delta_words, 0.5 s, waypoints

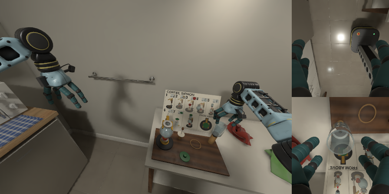R 466 442 402, 0 100 0, -98 0 21, 67, tips 19 -42 131, 19 42 131, -19 42 131, -19 -42 131. L -330 243 333, 0 100 0, 98 0 -20, 112, tips 19 66 131, 19 -66 131, -19 -66 131, -19 66 131. Base. Camera 1473, 0 56 83, 100 0 0

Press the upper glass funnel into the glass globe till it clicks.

R down 45 tipaway 0 open 1t500500500i500500500m500500500r500500500 L right 0 B500500500
